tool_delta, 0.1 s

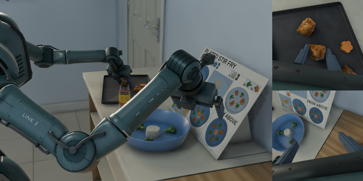R 177 391 852, 33 76 55, 85 1 -53, 110. L -53 589 1598, 26 82 52, 90 -1 -43, 44. Base. Camera 611, 0 37 93, 100 -1 0

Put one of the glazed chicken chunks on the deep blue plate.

R500500500 L500500501500500500495 B500500500
